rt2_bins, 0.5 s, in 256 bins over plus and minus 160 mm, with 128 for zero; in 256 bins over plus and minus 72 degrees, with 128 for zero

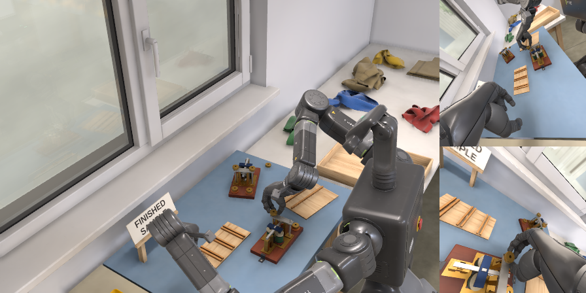R 362 4 97, -2 0 -100, 94 -34 -1, 10, tips 5 35 122, 23 64 124, 6 57 124, -10 42 56, -22 42 51. L 449 379 192, 0 -1 -100, -26 97 -1, 17, tips 15 -24 124, 15 -69 126, 7 -43 74, -10 -40 66, -21 -40 59. Base. Camera -118 1156 1167, 43 -72 -54, -87 -49 -4

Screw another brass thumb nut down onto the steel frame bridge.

0 128 128 129 127 127 61 223 117 119 129 128 130 129 128 133 130 128 127 128 128 128 128 127 128 128 128 128 128 210 128 128 128 128 128 128 128 128 128 128 128 128 128 128 128 128 128 128
